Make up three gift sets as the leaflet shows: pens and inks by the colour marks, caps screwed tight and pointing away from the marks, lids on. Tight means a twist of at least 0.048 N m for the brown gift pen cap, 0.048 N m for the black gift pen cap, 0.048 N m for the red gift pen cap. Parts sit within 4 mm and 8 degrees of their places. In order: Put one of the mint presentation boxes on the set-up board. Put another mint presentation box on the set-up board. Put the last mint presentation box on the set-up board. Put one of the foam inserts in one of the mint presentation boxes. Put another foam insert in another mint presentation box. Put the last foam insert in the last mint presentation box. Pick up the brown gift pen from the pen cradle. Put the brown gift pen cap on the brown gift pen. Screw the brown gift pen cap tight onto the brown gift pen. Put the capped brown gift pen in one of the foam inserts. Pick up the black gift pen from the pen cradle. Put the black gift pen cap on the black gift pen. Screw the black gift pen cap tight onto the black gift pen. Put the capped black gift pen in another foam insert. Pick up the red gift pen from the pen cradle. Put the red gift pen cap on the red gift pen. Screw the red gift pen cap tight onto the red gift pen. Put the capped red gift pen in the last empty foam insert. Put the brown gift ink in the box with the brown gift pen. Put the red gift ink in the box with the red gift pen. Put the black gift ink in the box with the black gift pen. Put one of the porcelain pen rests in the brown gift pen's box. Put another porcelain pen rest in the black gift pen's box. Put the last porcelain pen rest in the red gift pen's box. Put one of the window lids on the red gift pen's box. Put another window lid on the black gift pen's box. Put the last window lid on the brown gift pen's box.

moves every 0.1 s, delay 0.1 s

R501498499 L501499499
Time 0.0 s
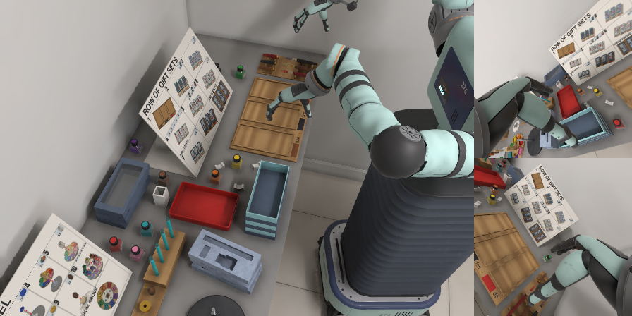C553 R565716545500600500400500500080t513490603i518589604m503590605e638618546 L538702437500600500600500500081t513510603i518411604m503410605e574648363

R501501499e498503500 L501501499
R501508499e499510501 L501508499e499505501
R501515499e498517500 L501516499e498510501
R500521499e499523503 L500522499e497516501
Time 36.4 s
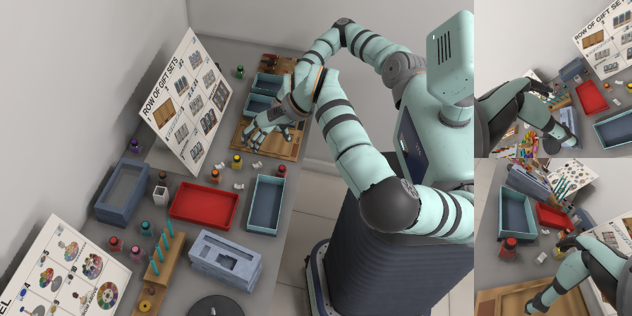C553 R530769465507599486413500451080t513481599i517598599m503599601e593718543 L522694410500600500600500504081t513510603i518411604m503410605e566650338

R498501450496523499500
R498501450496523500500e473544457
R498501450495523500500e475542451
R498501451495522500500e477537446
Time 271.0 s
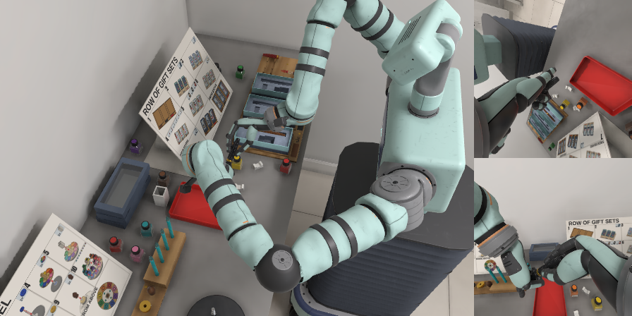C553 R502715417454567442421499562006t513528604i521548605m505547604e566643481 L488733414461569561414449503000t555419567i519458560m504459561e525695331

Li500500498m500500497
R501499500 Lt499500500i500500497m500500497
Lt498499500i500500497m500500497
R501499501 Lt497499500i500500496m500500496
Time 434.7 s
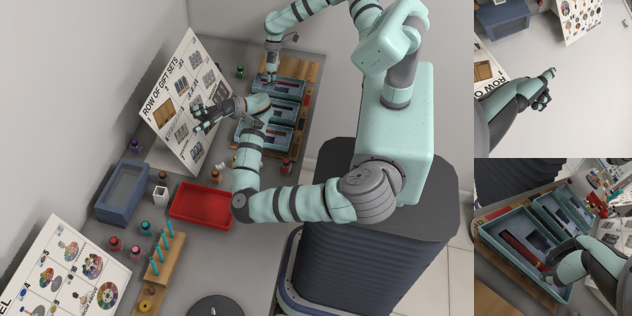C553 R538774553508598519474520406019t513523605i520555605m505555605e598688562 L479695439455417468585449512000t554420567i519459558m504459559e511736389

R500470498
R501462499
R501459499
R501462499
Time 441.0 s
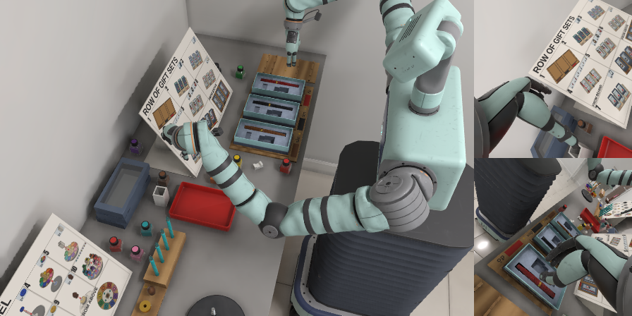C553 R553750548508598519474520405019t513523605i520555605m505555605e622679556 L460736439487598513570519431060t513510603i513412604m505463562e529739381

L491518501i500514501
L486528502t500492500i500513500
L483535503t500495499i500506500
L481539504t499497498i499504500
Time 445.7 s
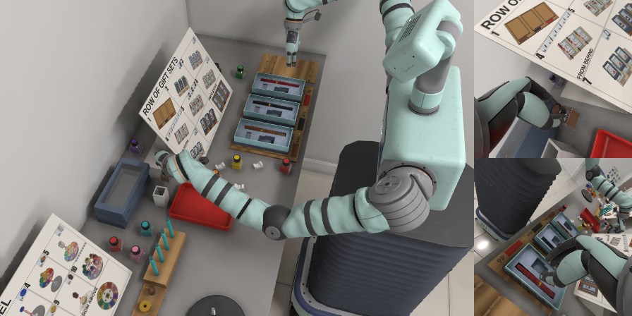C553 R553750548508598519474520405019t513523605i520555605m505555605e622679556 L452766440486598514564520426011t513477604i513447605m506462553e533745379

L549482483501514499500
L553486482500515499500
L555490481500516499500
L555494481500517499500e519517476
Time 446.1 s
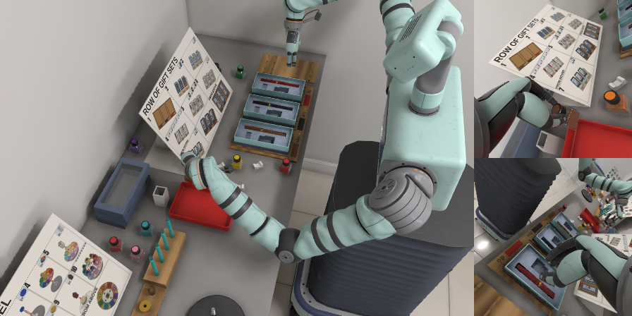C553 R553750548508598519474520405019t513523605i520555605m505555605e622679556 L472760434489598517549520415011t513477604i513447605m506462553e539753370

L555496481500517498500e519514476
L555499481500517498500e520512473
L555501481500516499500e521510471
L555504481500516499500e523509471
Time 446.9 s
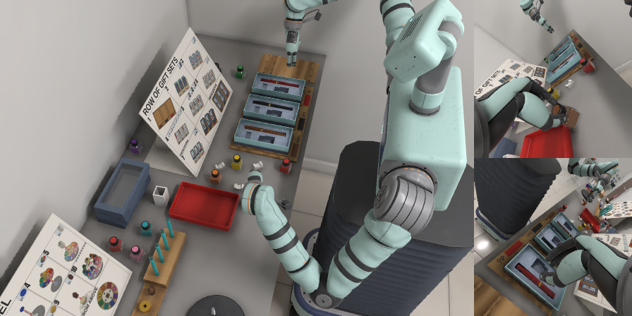C553 R553750548508598519474520405019t513523605i520555605m505555605e621679556 L519763418498598519506519402011t513477604i513447605m506462553e560765346

L536514488500511499500e526505485
L526510492500508498500e519503491
L516507494500505499500e511502495
hold
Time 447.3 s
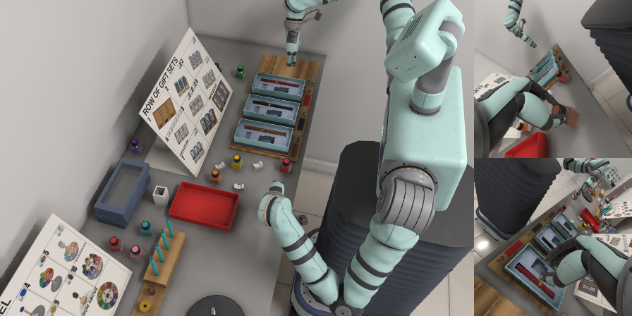C553 R553750548508598519474520406019t513523605i520555605m505555605e621679556 L533769413501598519491519402011t513477604i513447605m506462553e573767339

L502500499500501499500
hold
hold
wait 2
L501499499
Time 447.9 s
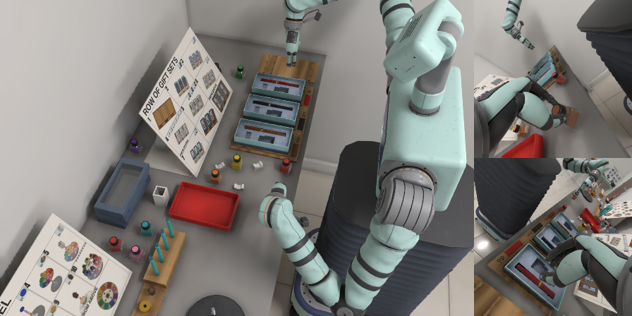C553 R553750548508598519474520405019t513523605i520555605m505555605e621680556 L534769413502598519491519402011t513477604i513447605m506462553e573767338

L501500500499500500500
L501500500497500500500
L500500500496500500500
L500502500497500500500
L501504500498500500500
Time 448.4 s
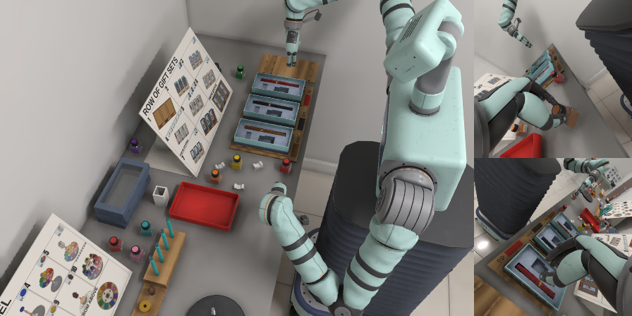C553 R553750548508598519474520405019t513523605i520555605m505555605e621680556 L534769413502599515491515402011t513477604i513447605m506462553e571767338

L502507500
L501510500
L501510499
L501509499
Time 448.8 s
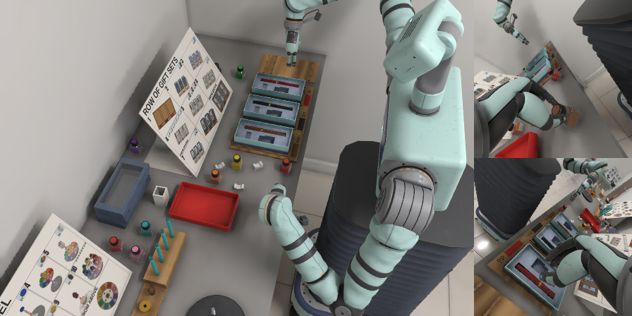C553 R553750548508598519474520405019t513523605i520555605m505555605e621680556 L534773413502599514491514401011t513477604i513447605m506462553e573767339

L500506499
L500503499t501485496i502513496
Lt500495499i501505499
Lt500501500i500499500
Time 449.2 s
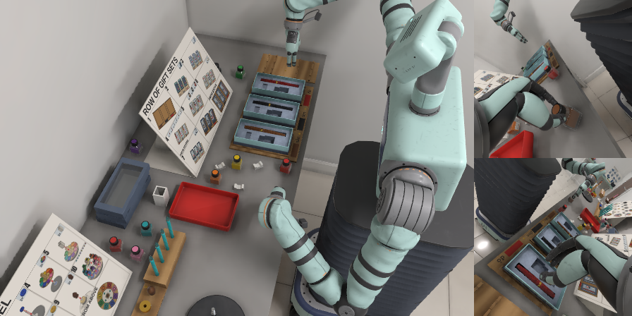C553 R553750548508598519474520405019t513523605i520555605m505555605e621679556 L534776413502599514491514401011t513478604i513447605m506462553e575768340

L500501499t500501500i500499500
Lt500502500i500498500e502502504
Lt500502500i500498500
Lt500506500i500494500m500500501
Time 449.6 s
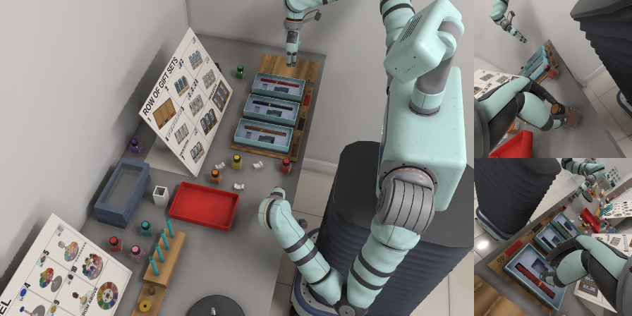C553 R553750548509598519474520405019t513523605i520555605m505555605e621680556 L534777413502599514491514401014t513480604i513444605m506462553e575769340

Lt500506500i500493500m500501505
Lm500500505
Lt500502500m500500505
Lm500500505
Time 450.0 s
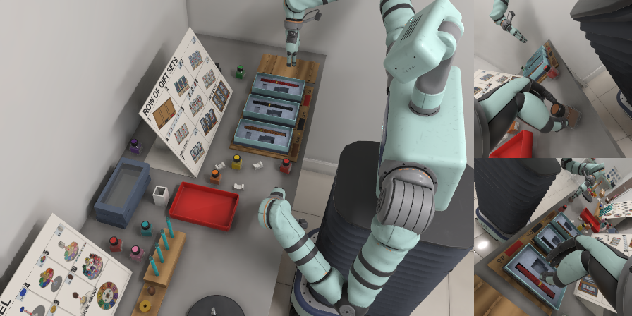C553 R553750548508598519474520405019t513523605i520555605m505555605e621679556 L534777413502599514491514401023t513485604i513437605m506463557e575769341

Li500499500
hold
hold
hold
R498497493 L501496499
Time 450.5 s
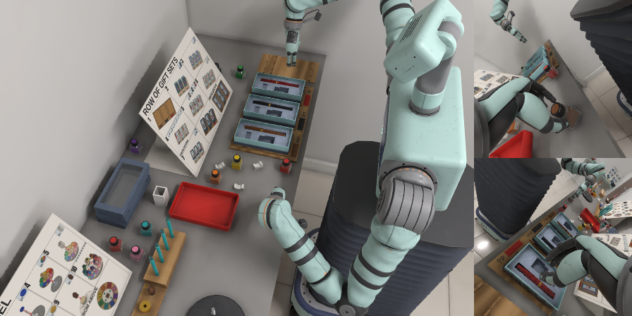C553 R553750548508598519474520405019t513523605i520555605m505555605e621679556 L534777413502599514491514401024t513486604i513436605m506463562e575769340

R495495486499501501500 L501492499
R490493475497501501500 L500484499
R486492465496501502500 L499475498499500500500
R483492458496502502500 L496465493498501500500e467481488
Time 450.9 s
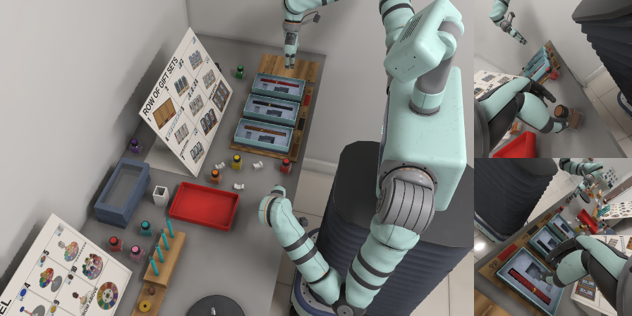C553 R551749542508598517473518405019t513523605i520555605m505555605e620680556 L534773413502599513491514401024t513486604i513436605m506463562e573768339

R481494454495502502500 L492459488496503500500e460473485
R481497454495502503500 L486461483494504501500
R481499453495502503500 L483466479493505501500
R481501453495502503500 L486477482494504501500
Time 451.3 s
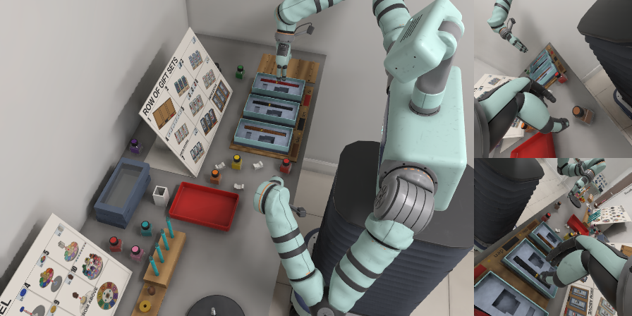C553 R541747520505599509470510405019t513523605i520555605m505555605e609681556 L529756407501600505486505401024t513486604i513436605m506463562e552751330

R481502454495503503500e472504494 L489487487496503501500
R483505457495503503500 L495494492498502500500
R485506462496502503500 L499497497499501500500
R490505473497501502500
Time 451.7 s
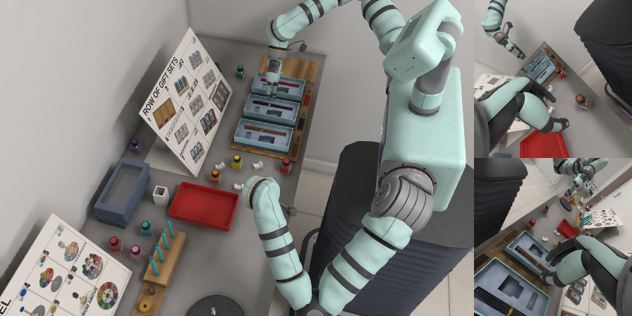C553 R533749503502600503466504406019t513523605i520555605m505555605e600682554 L525751402500600500482500402024t513486604i513436605m506463562e548746327

R494503483
R497501492499501501500
hold
hold
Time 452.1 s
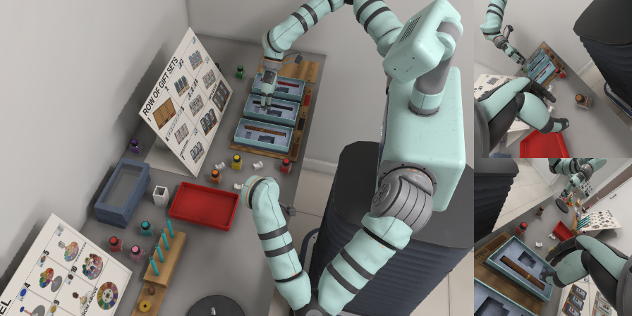C553 R529751494500600501465501406019t513523605i520555605m505555605e594684552 L524751402500600500482500402024t513486604i513436605m506463562e548746327

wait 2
R501499500
R502499501 L501499500
L502500501
hold
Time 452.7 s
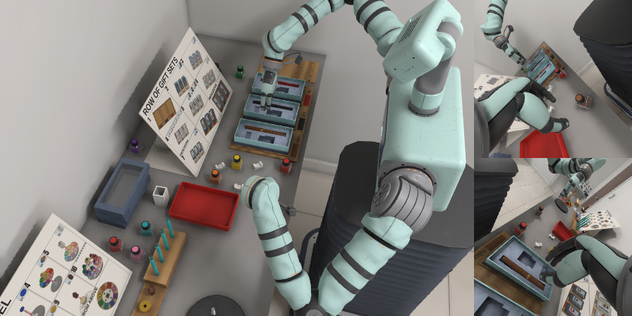C553 R529751495500600500465500406019t513523605i520555605m505555605e595684552 L524751402500600500482500402024t513486604i513436605m506463562e548746327

hold
L500498499
hold
Rt500497501i500505501m500497498
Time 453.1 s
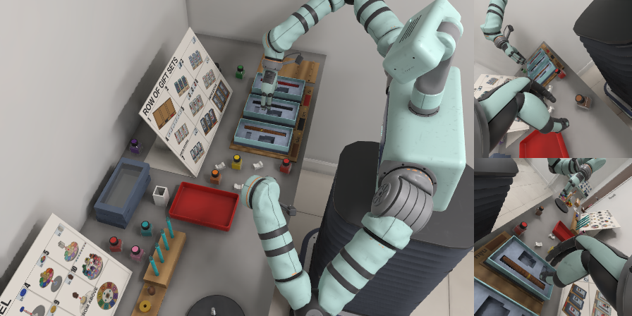C553 R529751495500600500465500406019t513523605i520555605m505555605e595684552 L525751403500600500482500402024t513486604i513436605m506463562e548746327

Rt499487502i498516502m499487488
Rt500475501i498527501m499481472
Rt500472498i495526498m500485463
Rt500478496i495518496m501494473
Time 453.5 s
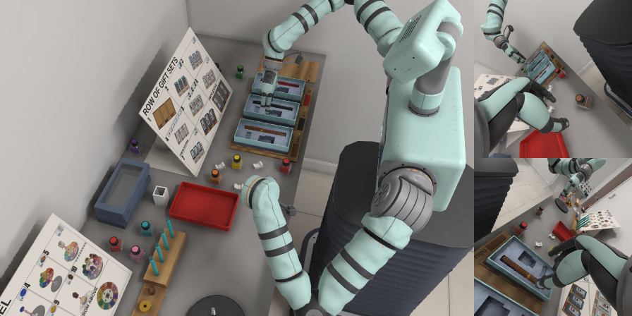C553 R529751495500600500465500406044t512502606i518581607m504536579e595684552 L525751403500600500482500402024t513486604i513436605m506463562e548746327

Rt500488497i495508497m501500485
Rm500501494
hold
hold
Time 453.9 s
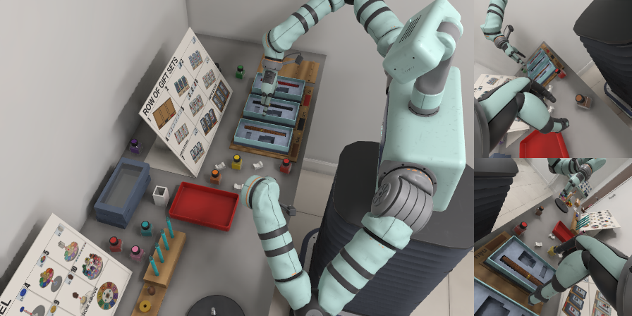C553 R529751495500600500465500406058t512490603i513586605m505537563e595684552 L525751403500600500482500402024t513486604i513436605m506463562e548746327

Ri500503499 B499497504
B497490513
B494480526
B491469539
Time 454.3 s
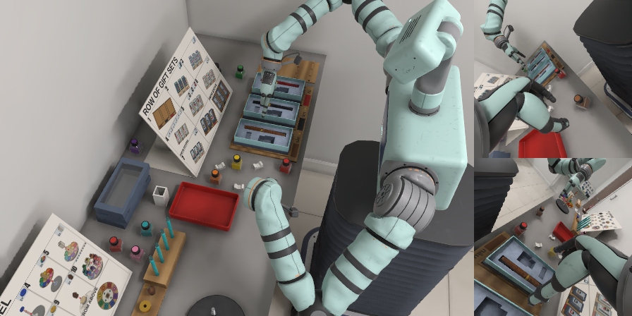C553 R528751494500600501469501405060t512490603i513588604m505537563e592684555 L527751401500600500486500401024t513486604i513436605m506463562e554746328

B489460550
B488453559
B487447567
B486444572
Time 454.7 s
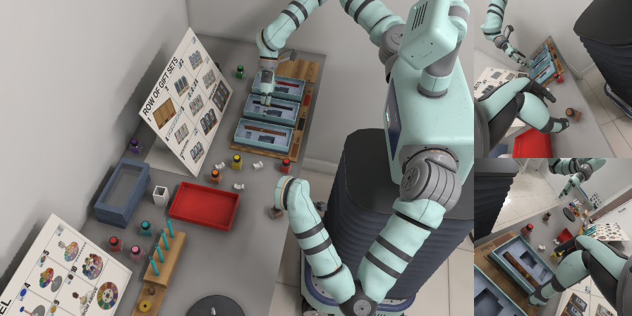C553 R528751495500600500483500401060t512490603i513588604m505537563e583684563 L541751404500600500501500400024t513486604i513436605m506463562e573746333

B486442574
B486441574
L501499501 B486444571
B487448566
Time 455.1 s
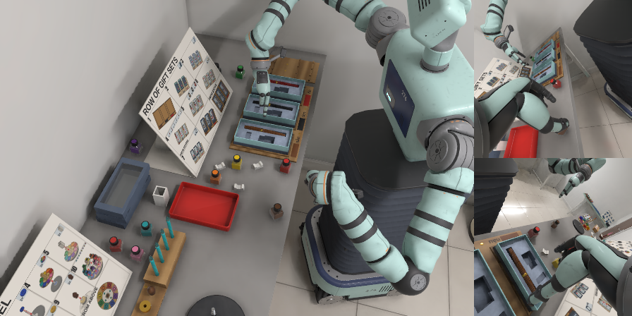C553 R525751496500600500509500400060t512490603i513588604m505537563e559684575 L560751410500600500526500403024t513486604i513436605m506463562e613746352

B489454559
B490461549
B492470538
B494480526
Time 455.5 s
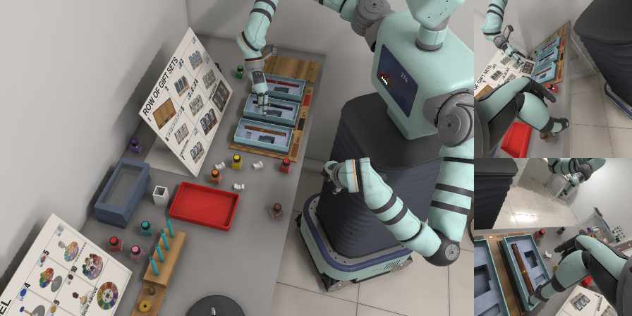C553 R523751496500600500523500403060t512490603i513588604m505537563e547685579 L570751417500600500539500408024t513486604i513436605m506463562e629746365

B497490512
hold
hold
hold
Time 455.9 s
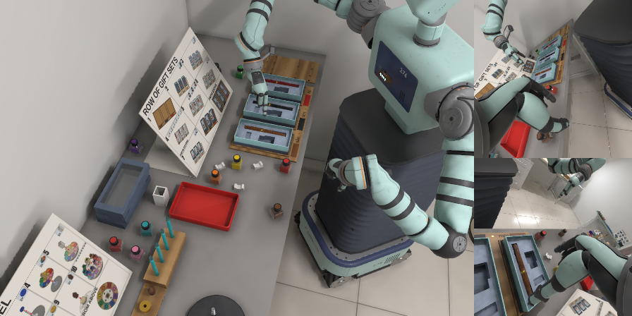C553 R523751495500600500526500403060t512490603i513588604m505537563e542684580 L572751417500600500542500409024t513486604i513436605m506463562e635746370

hold
hold
hold
hold
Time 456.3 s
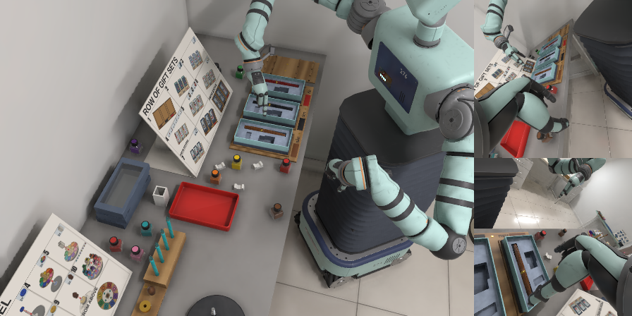C553 R523751496500600500526500403060t512490603i513588604m505537563e542684580 L572751418500600500542500409024t513486604i513436605m506463562e635746370

hold
hold
hold
hold
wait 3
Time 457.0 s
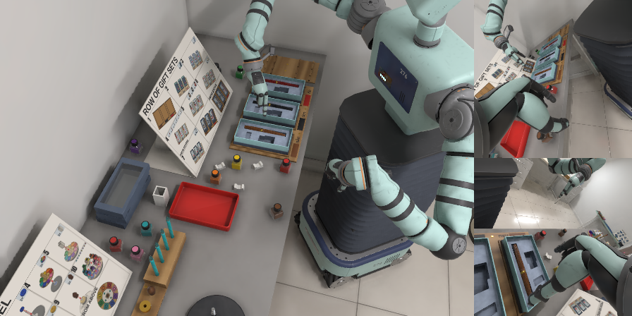C553 R523751495500600500526500403060t512490603i513588604m505537563e542684580 L572751418500600500542500409024t513486604i513436605m506463562e635746370

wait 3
R503498493499499502500t500505501i500498500
R504498485498498504500t500512501i500493501
R507499473497497508500t500516501i500488501
R510501461496497512500t500513500i500490499
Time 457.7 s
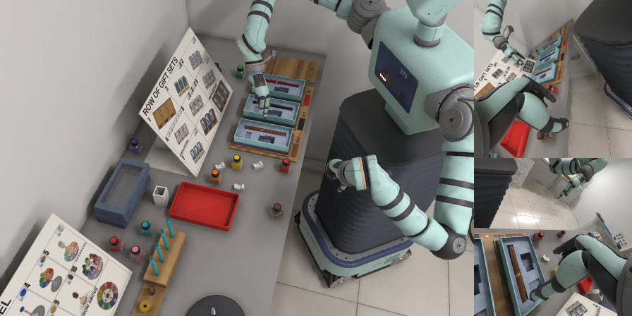C553 R523751490495600498528500404049t512497604i513581606m505537563e541685579 L572751418500600500542500409024t513486604i513436605m506463562e635746370

R511503454495496515500t500506500i500494499
R512505451494495517500t500505500i500494499
R513507451494495517500t500508500i500498500m500500499
R514509451493495517500t500502500
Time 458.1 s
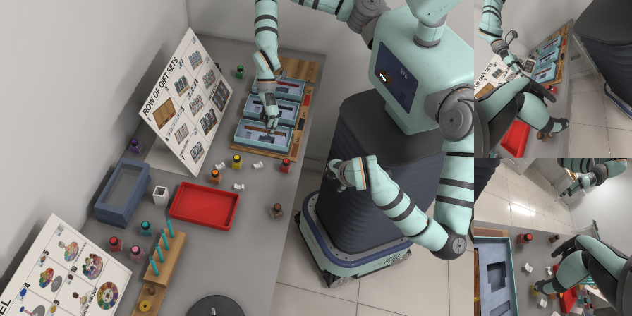C553 R527754467471595490535500406032t512509605i513571605m505537563e533685561 L572751418500600500542500409024t513486604i513436605m506463562e635746370

R514512451492495517500t500502500i500497500
R513513451492495517500t501506499i501491499m500500499
R512514452491495517500t500501500i500498500m500500501
R512515452491495517500t500498500i500502500m500500501
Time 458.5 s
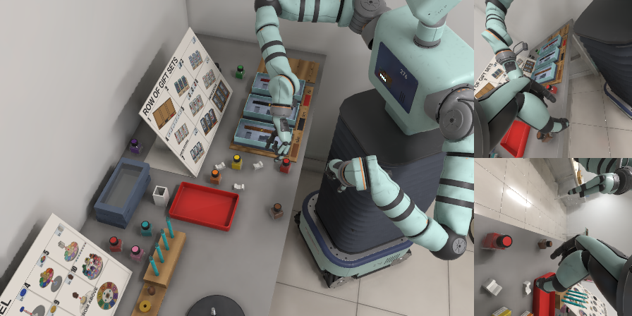C553 R531759447452585479542500409025t513513604i513565605m505537562e530694548 L572751418500600500542500409024t513486604i513436605m506463562e635746370

R512517453491495516500
R512518455491496516500
R511519458491496515500
R509519463492496513500
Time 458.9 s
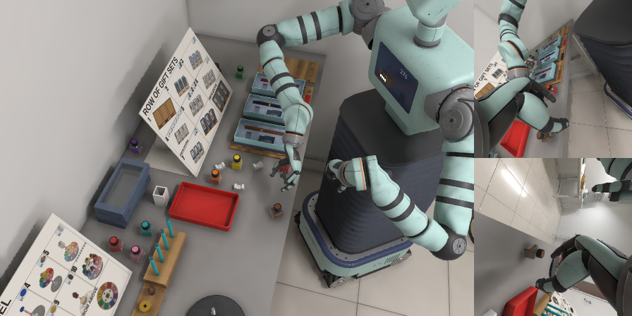C553 R536768424435567464549500413030t513510604i513569605m505537563e533719528 L572751417500600500542500409024t513486604i513436605m506463562e635746370

R507514473494497510500
R505509484496498507500
R502504494
R501501500
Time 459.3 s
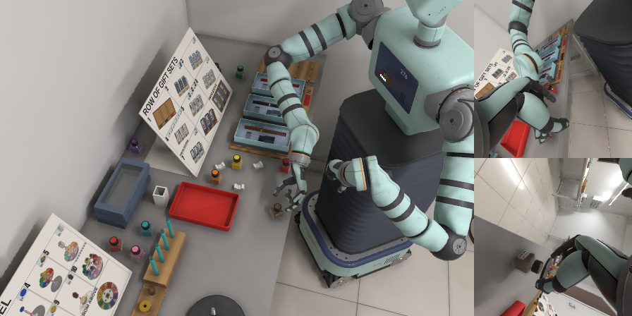C553 R537772415430558458551500414030t513510604i513569605m505537563e538728522 L572751417500600500542500409024t513486604i513436605m506463562e635746370

R500499501499500500500
hold
hold
hold
hold
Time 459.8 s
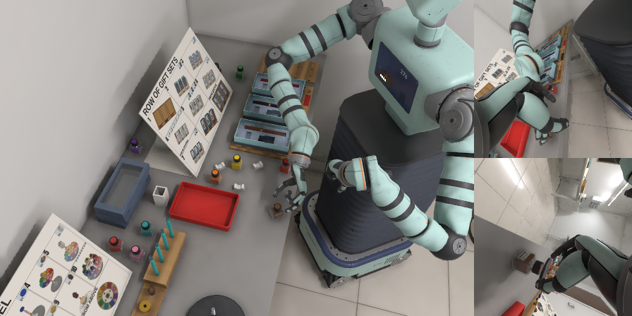C553 R537772415430557458551500414030t513510604i513569605m505537563e538728522 L572751417500600500542500409024t513486604i513436605m506463562e635746370

hold
R500498502
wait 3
R501502502
R501506502500501500500
